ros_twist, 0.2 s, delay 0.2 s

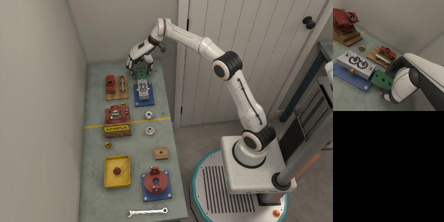R 606 -452 48, -1 11 -99, 100 9 0, 50, tips 22 30 176, 34 101 178, 9 102 178, -14 59 80, -31 59 73. Base. Camera 503 617 1147, -2 -59 -81, -100 4 0

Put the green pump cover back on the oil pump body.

twist: {linear: {x: 0.000, y: 0.000, z: 0.010}, angular: {x: 0.00, y: 0.00, z: 0.00}}
gripper: {position: 0.035}
thumb: {thumb_x: 0.000, thumb_y: 0.000, thumb_z: 0.000}
index: {index_x: 0.000, index_y: 0.000, index_z: 0.000}
middle: {middle_x: 0.000, middle_y: 0.000, middle_z: 0.000}
ring: {ring_x: 0.000, ring_y: 0.000, ring_z: 0.000}
little: {little_x: 0.000, little_y: 0.000, little_z: 0.000}
cmd_vel: {linear: {x: 0.000, y: 0.000}, angular: {z: 0.00}}
